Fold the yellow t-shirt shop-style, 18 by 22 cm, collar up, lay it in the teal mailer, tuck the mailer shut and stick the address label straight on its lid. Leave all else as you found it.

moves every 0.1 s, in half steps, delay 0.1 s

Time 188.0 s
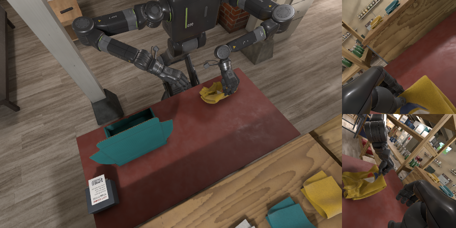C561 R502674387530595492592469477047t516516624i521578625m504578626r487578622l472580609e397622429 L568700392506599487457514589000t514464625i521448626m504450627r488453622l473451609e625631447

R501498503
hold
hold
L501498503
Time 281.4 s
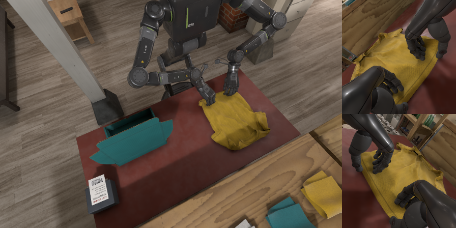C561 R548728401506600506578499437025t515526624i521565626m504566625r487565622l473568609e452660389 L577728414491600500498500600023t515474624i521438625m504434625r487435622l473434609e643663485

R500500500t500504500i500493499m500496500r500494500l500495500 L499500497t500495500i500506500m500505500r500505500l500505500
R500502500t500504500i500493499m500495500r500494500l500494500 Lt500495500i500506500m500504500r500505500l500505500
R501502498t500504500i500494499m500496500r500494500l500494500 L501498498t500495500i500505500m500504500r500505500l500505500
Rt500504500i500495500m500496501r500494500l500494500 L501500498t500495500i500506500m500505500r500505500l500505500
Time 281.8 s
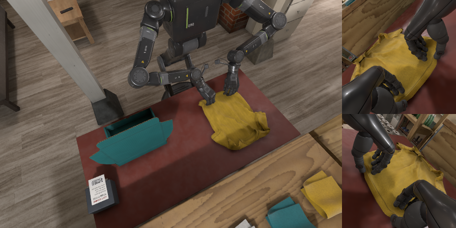C561 R548728400506600506578500437014t515530624i521557625m504560625r487558622l472561609e453660389 L576728414491600500498500600012t515468624i521444626m504439625r487441622l472440609e643663485

R502500501t500505500i500496500m500496501r500494499l500494500 L499500497t500495500i500506500r500506500l500505500
R502500501t499505500i500496500m500496500r500494499l500494500 L499500497t500495500i500507499m500505500r500506500l500505500
R502502501t499505500i500495500m500495500r500494500l500494500 L499500497t500495500i500506498m500505500r500506500l500505500
R500502500t500505500i500495499m500496500l500494500 Lt500494499r500506500l500506500
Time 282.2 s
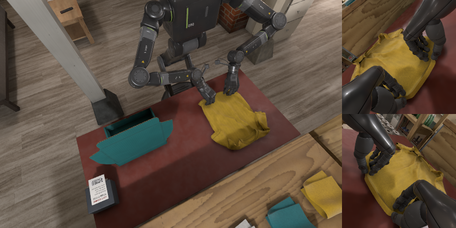C561 R549728400505600506578500437003t515535624i521552625m504555625r487550621l472554610e454660389 L576728413491600500498500600002t515464625i522449626m504444625r487448622l472446609e643663485

R500500500t500505500i500495499m500496501 L501500498t500492499m500505500
Rt500506500m500496501 L500500500t500497499m500505500
Rt500506500m500496501 Li499501500m500505500
Rt500507499m500495500 Lm500506500
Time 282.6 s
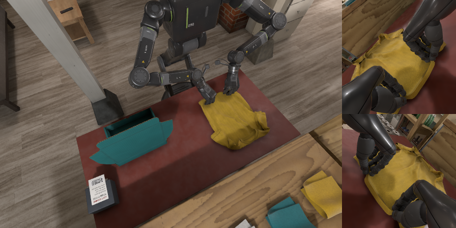C561 R549728399506600506578500437000t515539625i521549625m504550626r487547622l472549610e454660389 L576728413491600500498500600000t515464626i522449626m504448626r487453622l472451609e642663484

Rt500508499 Lt501482494i498507497m501503498
Rt501511496i499495498m500497498 Lt503470488i498515494m501505496
Rt503524490i498487495m501495497 Lt505460480i498521490m501507494
Rt505535481i497480490m501491494
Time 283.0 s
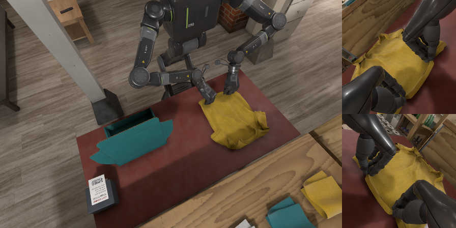C561 R549728400505600506578500437000t514542625i521549625m504547625r487547622l472549610e454660389 L576728413491600500498500600000t515461625i520447626m504450625r487453622l472451609e642663484

R499486497t506535481i498479490 L503484499t505463481
R499464496 L504462495m501509495
R503442490e498464487 L505440491
R504434489e499458485 L506434489
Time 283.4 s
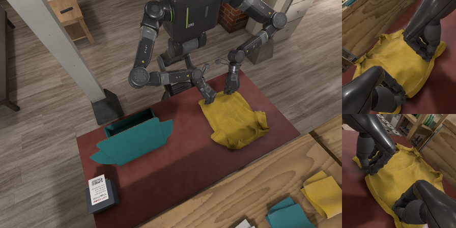C561 R549724399505600506578500437000t513547623i522548625m503547625r487547622l472549610e453657388 L577724412491600500498500600000t515460625i521447626m504450625r487453622l472451609e644660484

R505430485499500497500e496458486 L509430486498500499500
R506428483496500494500e493462489 L509428484494498498500
R509426480494500492500t502496501i499502500m501503500r500504500l501504500 L511424480490498499500
R510424476492500491500 L512424477489500501500e513462498
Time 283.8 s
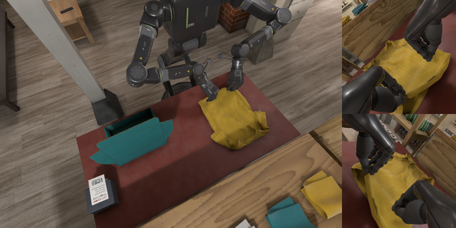C561 R550711396508600505578497437000t513547623i522548625m503547625r487547622l472549610e452650385 L579711409492600497498503600000t515460625i521447626m504449625r487453622l472451609e646654483

R514424471492502491500m501503501 L515426473489500501500e511460497
R515426467492502491500t504523490i498486494m501495498 L516428470489500501500e509462497
R516432465494502492500t504524489i499485494m501494497 L519432468488498498500i498523489e508466496
R516438465494500492500t503513494i500491496m500497498 L519436466488498498500e506472496
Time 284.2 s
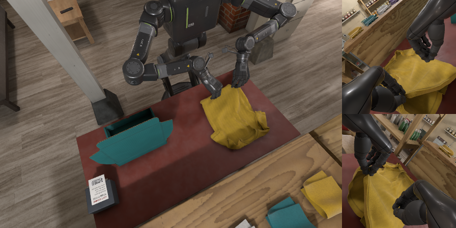C561 R553697390514599500577489437000t513546623i520553626m504549625r487551622l473553610e451643384 L582698403491599490497510599000t515460625i521447626m504449625r487453622l472451609e648647482

R515444467494500492500t502501499i501496499m500500499 L517442468490498499500
R515446467494500494500t500497500i499499499m500501500 L517446468491500501500
R512462477496500494500t500499499i499498499 L512462477494500500500
R508478488497500497500i500497499
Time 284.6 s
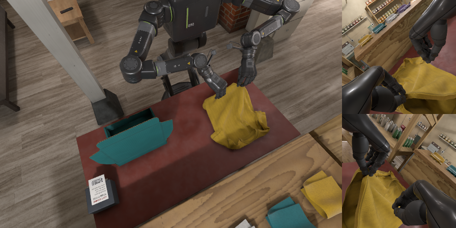C561 R556687383518598496576484437000t514545623i522553626m504550625r487551622l473553610e451639383 L585687396492598484497516599000t516459625i521447626m504449625r487453622l472451609e648643481

L500494500
hold
hold
hold
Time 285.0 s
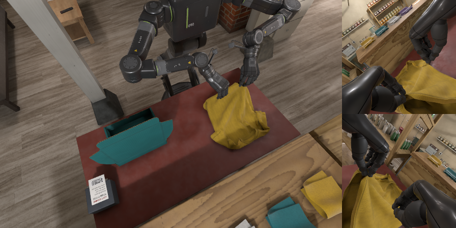C561 R557686382519598496576483437000t514544622i522552626m504550625r487551622l473553610e451639383 L586686396492598483497517599000t516459625i521447626m504449625r487453622l472451609e648642481

hold
L497498501
L497498503
hold
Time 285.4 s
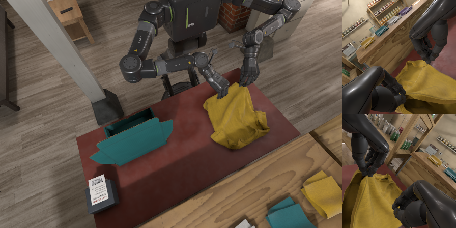C561 R557686382519598496576483437000t514544622i522552626m504550625r487551622l473553610e451639383 L585686396492598483497517598000t516459625i521447626m504449625r487453622l472451609e648643481

hold
hold
hold
R490498505499502502500t500501500i500499500m500501501r500501500l499501500 L506504513500498500500
R481498506501502503500t500491502i501507502m499510502r500509501l499507501 L513508523503496499500
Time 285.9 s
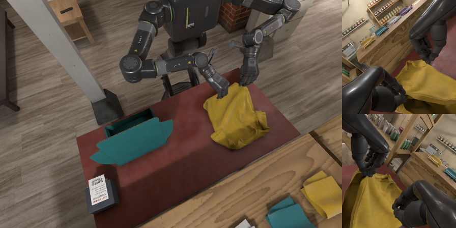C561 R557686382519598496576483437000t514544622i523552626m504550625r487551622l473553610e451639383 L586686396492598483496517598000t516459625i521447626m504449625r487453622l472451609e648643482

R476498509501502504500t500477502i502519502m499518502r500517501l498519501 L517514531505494497500
R474498508503502505500t500473501i500525500m500528501r500525500l500524500 L517514533505494497500
R473498510503502505500t500478499m500520499 L517518533505494497500
R474498508503504505500t500488499i498512498r500511499l501511499 L517520533505494497500
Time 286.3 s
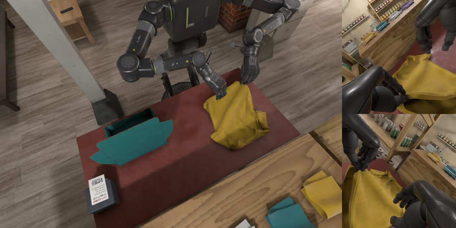C561 R552686383516599497575486436034t514522624i524571627m503572627r487571623l471573610e449638384 L589689401494599485493514599000t516459625i521447626m504449625r487453622l472451609e650643485

R473498510500504506500t500495500m501503499r500504499l501505499 L517524533507492498500
R473498510502504507500 L516526535507492498500
R475498511502502507500t501500501i499500500 L516528535508492496500
R475498511502502507500 L515530539506494496500
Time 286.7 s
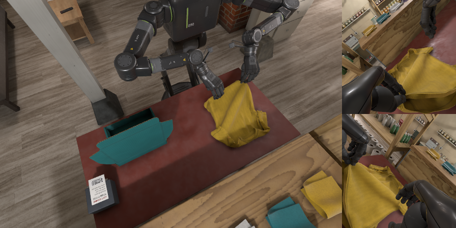C561 R547686385512599498574490434049t514514624i522579626m504578626r487578622l473580609e445637385 L593694408496599489488510599000t516458624i522447627m504450625r487453622l472451609e651645491

R475502511502502507500t501502500i499499499 L515534539506494496500e505504525
R475506511502502507500m500499500 L515536537504492495500
R477510512502502507500t500501500 L512536533503492497500
R477514512500502506500 L510538528505494497500
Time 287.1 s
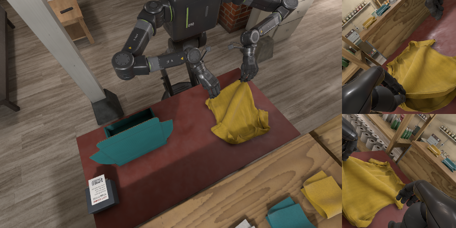C561 R542687387507600498574494433047t515516624i521578625m504578626r487578622l473581609e443636386 L595701415499600492484507598000t516458624i522447626m504449625r487453622l472451609e651647495

R480516510500502506500 L506536521505494497500
R482518509500502506500 L500536513505496497500
R485520508502502507500 L494536506507498498500
R485520508503502505500 L489536503506500500500
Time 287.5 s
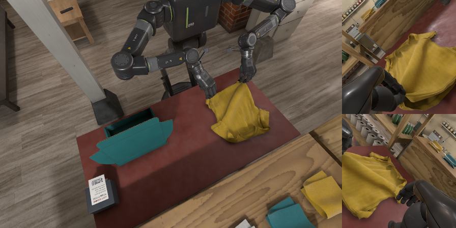C561 R539691389503600499573497432047t515516624i521578625m504577626r487578622l473581609e442638386 L596709418501600496481504598000t515457624i522448626m504448625r487453622l472451609e651650496

R485520508503502505500e497500501 L484534499506500500500
R487520508501502504500 L484532497506500502500t505467482
R492512506 L489520496i497522490
hold
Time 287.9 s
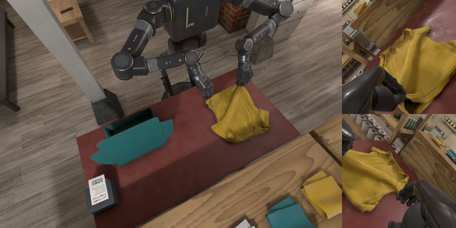C561 R536695390500600500572500431047t515516624i521578625m504577626r487578622l473581609e442638387 L593715418500600500481500598000t514456624i522448626m504447626r487453622l472451609e649653493

hold
hold
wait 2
L490506497
L484514492e490508478
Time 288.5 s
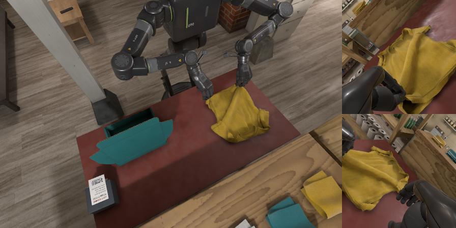C561 R536695390500600500572500431047t515516624i521578625m504577626r487578622l473581609e442638387 L593715418500600500481500598000t514455624i522449626m504447626r487453622l472451609e649654492

L476520490
L475520487
L470522488
L468520488
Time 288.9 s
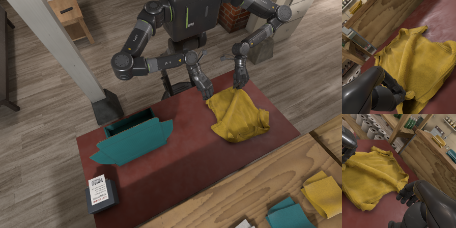C561 R536695390500600500572500431047t515516624i521578625m504577626r487578622l473581609e442638387 L588720415500600500481500598000t514455624i522449626m504447626r487453622l472451609e646657487

L470518488
L473518487
L473516487
L475512487
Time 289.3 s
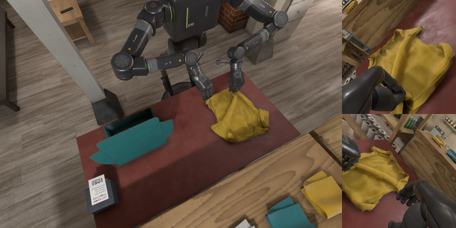C561 R536695390500600500572500431047t515516624i521578625m504577626r487578622l473581609e442638387 L582723412500600500481500598000t514455624i522449626m504447626r487453622l472451609e642661482

L485506495
L492502499
hold
hold
hold
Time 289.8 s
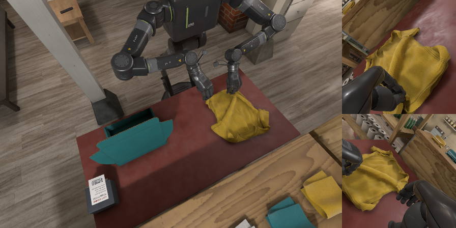C561 R536695390500600500572500431047t515516624i521578625m504577626r487578622l473581609e442638387 L580724412500600500481500598000t514455624i522449626m504447626r487453622l472451609e641663480

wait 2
L502496501t505470484i497519491m500511495r500499500l500499500
Lt503487494i499506497m500500498r499492501l497491501
L502494501t501512500i500486500m500489499r499480502l498478501
L500494500t501524502i500478500m501477500r500473501l500475501
L500494500t501533501i499475499m501478499r500481499l503478499
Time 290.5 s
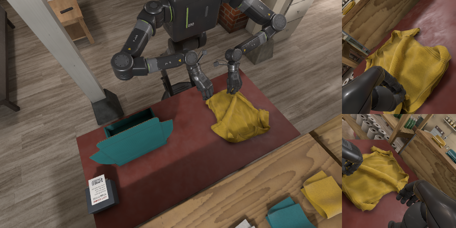C561 R536695390500600500572500431047t515516624i521578625m504577626r487578622l473581609e442638387 L581724411500600500481500598001t514458623i522443626m504441625r486441623l469437611e641663480

L500494500t500523501i499482499m500485500r501491498l502489499
L500494500t500510499i499492499r501493499l501494499
L502490501
L505472504500508500500i500501500r500496500e513476500
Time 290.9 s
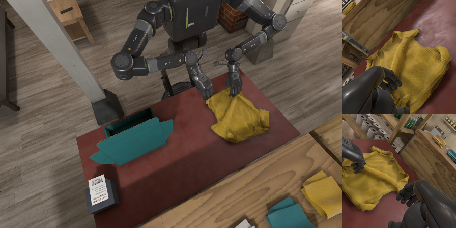C561 R536695390500600500572500431047t515516624i521578625m504577626r487578622l473581609e442638387 L581723411500600500481500598048t515485624i521422625m504422625r487424622l472421610e641662480

L509450505500516500500e523458507
L514440509500524500500
L516446509500526500500
L519466513500528500500
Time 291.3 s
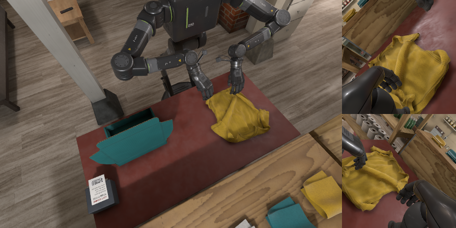C561 R536695390500600500572500431047t515516624i521578625m504577626r487578622l473581609e442638387 L583715412500600500492500600047t515484624i521422625m504422625r487422622l472420610e646654483

L519480513500530500500
L522492516500532500500
L524494516500532500500
L525496519500530500500
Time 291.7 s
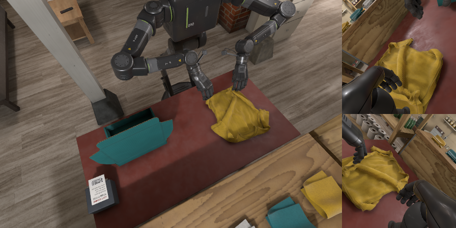C561 R536695390500600500572500431047t515516624i521578625m504577626r487578622l473581609e442638387 L586711414500600500512500599047t515484624i521423625m504422625r487422622l472420610e650648490

L523494520500530500500
L522496522500530500500
L522496522499528502500
L522498522499524502500
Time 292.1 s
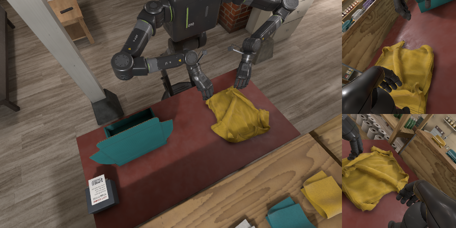C561 R536695390500600500572500431047t515516624i521578625m504577626r487578622l473581609e442638387 L591711418501600500532500595047t515484624i521423625m504422625r487422622l472420610e653643497

L521498519500522500500
L513498513500514500500
hold
hold
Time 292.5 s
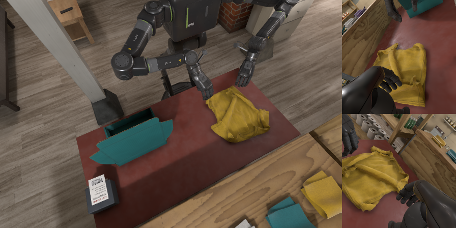C561 R536695390500600500572500431047t515516624i521578625m504577626r487578622l473581609e442638387 L594710421500600499543501590047t515484624i521423625m504422625r487422622l472420610e654640501

hold
R513510513500504500500 L497506503500504500500
R527520526500508500500 L496514505500508500500e500496494
R537530535500510500500 L494520504503510499500
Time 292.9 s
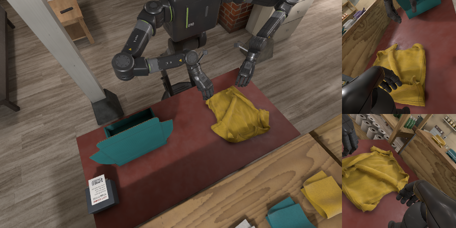C561 R538697392500600500571500429047t515516624i521578625m504577626r487578622l473581609e445640386 L594712421500600499545501589047t515484624i521423625m504422625r487422622l472420610e654640500

R537534533500512500500 L497520503500510500500
R536540533500512500500 L495520503500510500500
R536546533500514500500 L494524504500512500500
R532548530500514500500e561542499 L492526504500512500500
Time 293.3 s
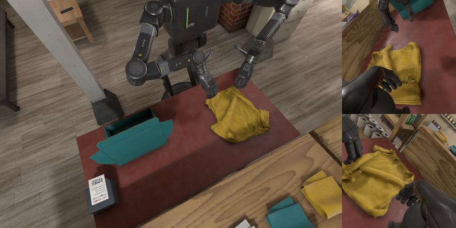C561 R546704398500600500565500424047t515516624i521578625m504577626r487578622l473581609e457648384 L593716422500600500551500586047t515484624i521423625m504422625r487422622l472420610e653641499

R528552524500514500500e556540503 L494528504500510500500
R523554518498510499500e544538506 L494530504500506500500
R519556513498508499500 L495530503
R516556509500506500500 L495530503
